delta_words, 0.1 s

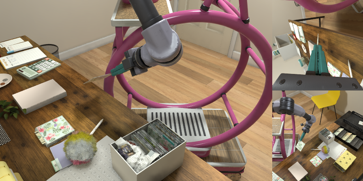R -82 430 703, -65 60 47, 32 77 -55, 0. Camera 560, -1 59 81, 100 1 0

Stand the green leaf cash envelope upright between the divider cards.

R right 10 up 19 near 23 tipnear 7 cw 5 tipright 5 close 1
